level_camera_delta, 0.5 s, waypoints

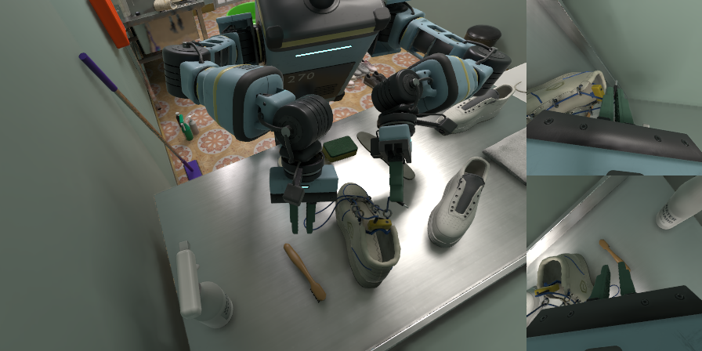R 36 463 220, -1 93 -38, -100 0 1, 16. L 216 437 263, -11 46 -88, -46 -81 -36, 5. Base. Camera 1560, -7 80 60, 100 8 0

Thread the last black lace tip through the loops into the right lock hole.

R489521508513501501500 L497502492516440595495 B500500500
